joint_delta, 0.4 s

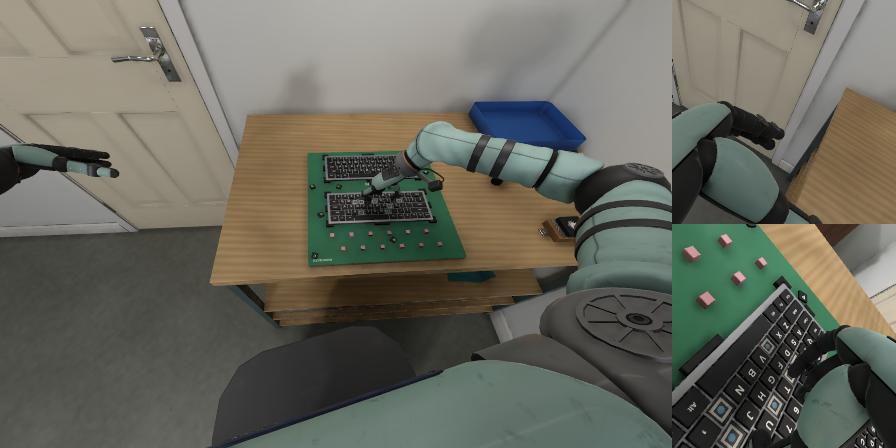R joints 52 70 -56 98 118 -64 -32, 478 -255 858, 1 -10 -100, 21 97 -9, 33, tips 13 7 95, 13 69 94, 5 37 62. L joints 34 94 -15 131 92 -60 134, 468 240 1101, 27 -78 -57, -79 -52 33, 81, tips 13 10 103, 18 -89 104, 3 -89 105. Torso joints 247. Camera 130 -20 1358, 51 -16 -85, -26 -97 3

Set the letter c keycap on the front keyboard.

R392558573553391725374486t501510495i502490498m500500499 L499500500500500500500500
